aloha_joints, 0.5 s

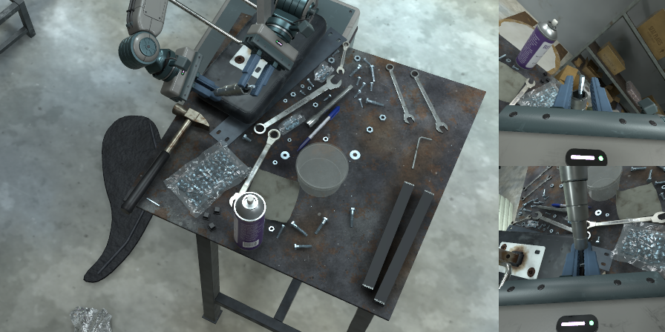R joints 50 -18 25 40 -83 -85, 666 139 145, -24 74 -62, 97 13 -23, 6. L joints 5 -1 104 2 -33 -142, 679 227 256, 97 -3 -24, 14 -75 64, 26. Torso joints 917. Camera 1512 605 1671, -42 -19 -89, -44 90 2
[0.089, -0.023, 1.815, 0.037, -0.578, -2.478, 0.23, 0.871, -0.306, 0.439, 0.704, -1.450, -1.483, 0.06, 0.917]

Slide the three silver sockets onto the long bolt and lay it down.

[0.090, -0.024, 1.815, 0.037, -0.580, -2.478, 0.00, 0.871, -0.306, 0.443, 0.703, -1.453, -1.479, 0.41, 0.917]
